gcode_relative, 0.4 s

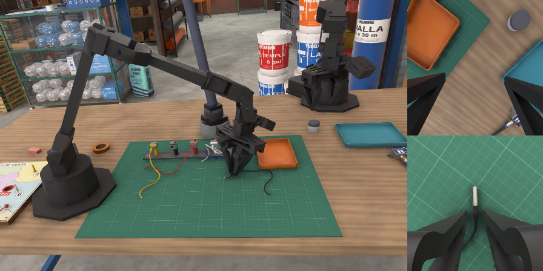R 242 -83 13, 4 -21 -98, -99 -12 -1, 17. L 282 179 141, -3 -3 -100, -4 100 -3, 66. Camera 812 -440 484, -79 38 -47, 48 87 -9

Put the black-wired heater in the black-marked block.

T1 G91 G1 X-4.2 Y-0.3 Z-0.1 A-0.3 B0.3 C0.2 S0.0
